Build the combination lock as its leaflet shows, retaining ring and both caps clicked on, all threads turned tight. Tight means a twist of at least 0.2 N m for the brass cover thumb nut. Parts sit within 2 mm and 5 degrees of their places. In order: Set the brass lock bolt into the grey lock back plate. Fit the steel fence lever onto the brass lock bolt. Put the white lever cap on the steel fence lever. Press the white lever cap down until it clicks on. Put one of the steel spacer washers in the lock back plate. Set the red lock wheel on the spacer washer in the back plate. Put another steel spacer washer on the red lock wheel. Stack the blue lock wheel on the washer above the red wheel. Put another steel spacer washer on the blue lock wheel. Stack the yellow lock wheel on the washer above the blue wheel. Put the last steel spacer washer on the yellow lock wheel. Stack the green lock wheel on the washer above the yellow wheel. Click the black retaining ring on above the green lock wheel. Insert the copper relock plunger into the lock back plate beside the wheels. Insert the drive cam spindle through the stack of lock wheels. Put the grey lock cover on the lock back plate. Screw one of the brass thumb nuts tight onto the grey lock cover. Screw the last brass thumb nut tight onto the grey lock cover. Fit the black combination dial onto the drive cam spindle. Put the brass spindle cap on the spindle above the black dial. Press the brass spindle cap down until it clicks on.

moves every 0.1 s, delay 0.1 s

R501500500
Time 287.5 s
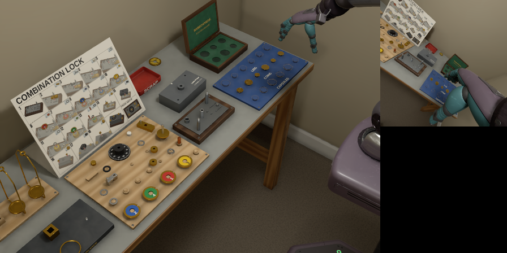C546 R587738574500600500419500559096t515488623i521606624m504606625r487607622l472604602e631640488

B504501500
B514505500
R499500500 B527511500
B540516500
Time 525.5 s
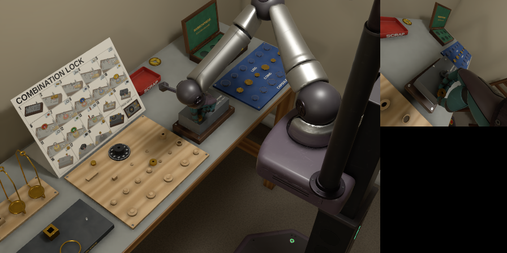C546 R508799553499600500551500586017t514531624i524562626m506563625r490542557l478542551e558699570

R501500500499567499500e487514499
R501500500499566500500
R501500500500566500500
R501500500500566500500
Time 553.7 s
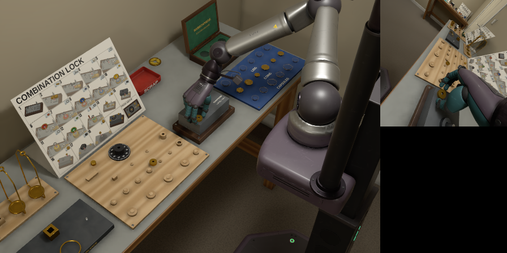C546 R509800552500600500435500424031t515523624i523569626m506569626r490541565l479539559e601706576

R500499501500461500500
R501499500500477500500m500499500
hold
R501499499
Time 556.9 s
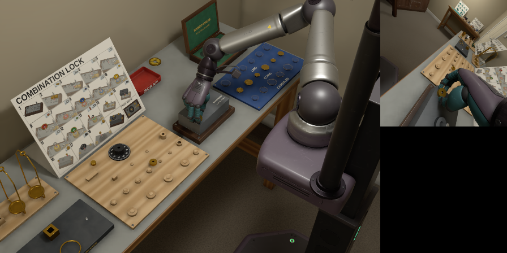C546 R509800553500600500446500416016t510532624i524562625m506564625r490543556l478542551e599709577

R499499499500513500500t512526491
R499499499501513500500
R499499500501513501500
R499499500500513500500
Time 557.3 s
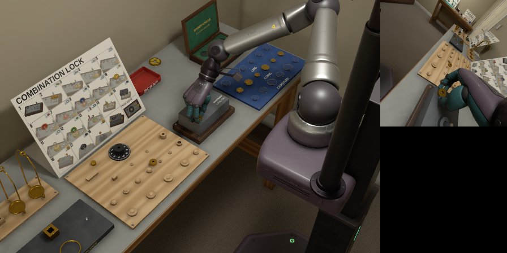C546 R509800553500600500435500424016t512532624i524562625m506563625r490543556l478542551e601706576

R500499499500513500500t512525490
R500499499500512500500i497488496m500490496
R500499499500512500500t512524491
R500499499500513501500
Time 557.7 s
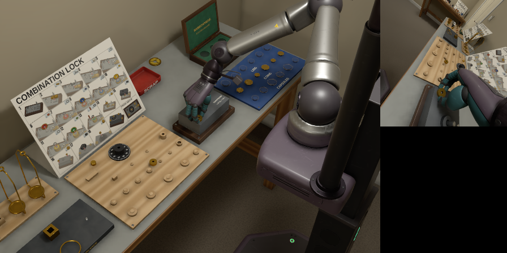C546 R509800553500600500425500434016t512532624i525562625m506563625r490543556l478542551e602703575

R500499499500513501500t513524491
R501499499500513500500
R501499497500510500500i497486495m500493497
hold
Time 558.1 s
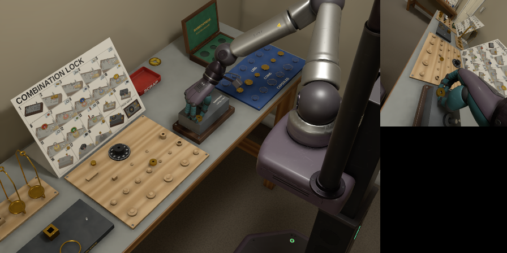C546 R509799553500600500416500445015t512532624i525563626m506561624r490543556l478542551e603699573

R501500497500503500500t513523492m500494497
hold
Rt513522492
hold
Rt510517494i497490496m500495498
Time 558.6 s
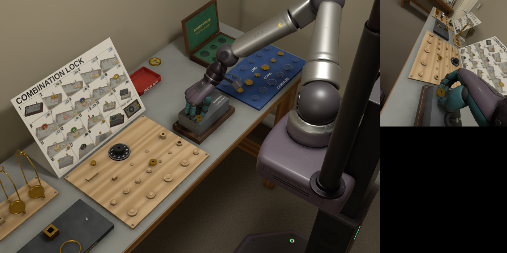C546 R509800553500600500414499448016t512531624i524563625m506561624r490543556l478542551e603697573

Rt504506499i499497499m500498500
R501499497t500499500i500501500m500501500
Rt501497500i500503500m500503500
Rt501496500i500505500m500505500
Rt503491500i500509500m500511501r500498503l500499504
Ri500506500r500499503l500499503
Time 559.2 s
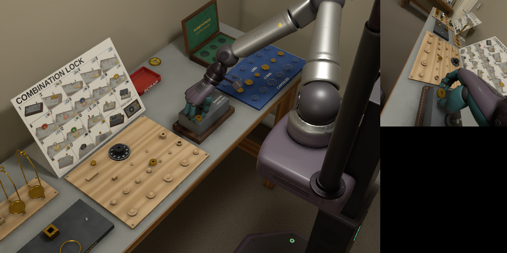C546 R509799553500600500414500448025t512527624i524568625m506566624r490543556l478542551e603697573

Rt502496500m500504500r500498506l501498506
Rr500499504l501499503
Rt501501500i499499500l500500503
Rr500500502l500500502
